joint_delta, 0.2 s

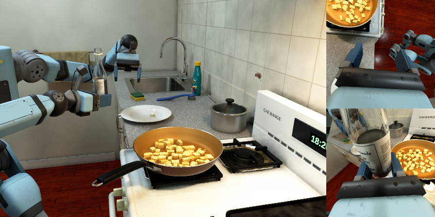R joints 84 8 -89 99 -140 13 -134, 504 249 256, 14 98 -14, 99 -14 0, 45. L joints -20 73 46 122 111 -83 -23, 420 484 274, 38 -56 -74, -77 -63 8, 83. Torso joints 309. Camera 1155 -395 527, -51 80 -32, 84 54 0

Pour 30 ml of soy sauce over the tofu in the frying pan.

R500500500501500500500490 L539533445524549601485505
